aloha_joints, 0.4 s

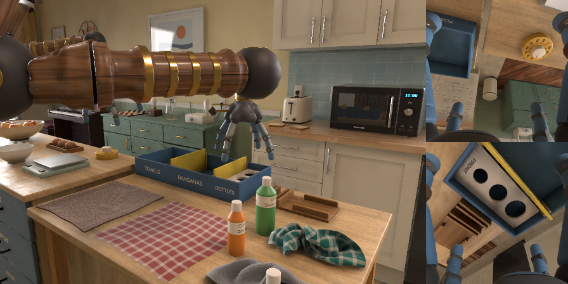R joints 30 90 -88 71 89 -92 40, 834 -187 160, 0 -1 -100, 100 2 0, 195, tips 0 -111 179, 110 0 179, 0 109 179, -110 0 179. L joints 64 95 -78 113 85 -92 20, 680 350 269, 25 7 -97, -84 50 -18, 195, tips 0 110 179, 110 0 179, 0 -110 179, -110 0 179. Torso joints 314. Base. Camera -69 -758 437, 77 60 -23, 62 -79 0
[1.108, 1.652, -1.367, 1.981, 1.485, -1.613, 0.348, 1.00, 0.000, 0.110, 0.179, 0.110, 0.000, 0.179, 0.000, -0.110, 0.179, -0.110, 0.000, 0.179, 0.518, 1.575, -1.541, 1.235, 1.558, -1.599, 0.701, 1.00, 0.000, -0.111, 0.179, 0.110, 0.000, 0.179, 0.000, 0.109, 0.179, -0.110, 0.000, 0.179, 0.314, 0.000, 0.000, 0.000]

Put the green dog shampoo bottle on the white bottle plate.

[1.108, 1.652, -1.366, 1.981, 1.485, -1.613, 0.348, 1.00, 0.000, 0.110, 0.179, 0.110, 0.000, 0.179, 0.000, -0.110, 0.179, -0.110, 0.000, 0.179, 0.529, 1.578, -1.537, 1.249, 1.560, -1.605, 0.696, 0.90, 0.000, -0.096, 0.179, 0.096, 0.000, 0.179, 0.000, 0.097, 0.179, -0.096, 0.000, 0.179, 0.314, 0.000, 0.000, 0.000]
